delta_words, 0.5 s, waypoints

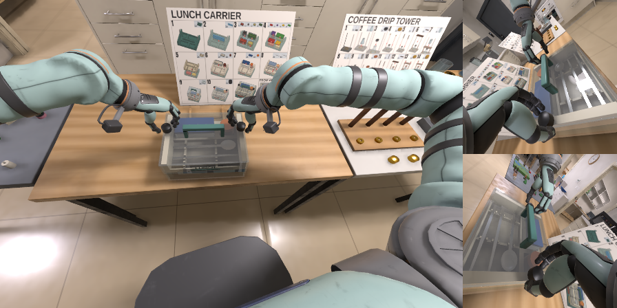R 51 382 317, 2 100 -1, -83 2 56, 33, tips 13 17 104, 18 62 105, 3 62 105. L -155 381 304, -1 100 -1, -83 -1 -56, 32, tips 13 -17 104, 18 -61 105, 3 -61 105. Base. Camera 507, 5 86 50, 100 -6 0

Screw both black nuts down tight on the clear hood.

R right 2 up 1 away 2 ccw 64 tipleft 1 open 1t500499500i500500500m500501500 L right 1 up 1 away 2 ccw 61 open 1t500500500i500500500m500500500
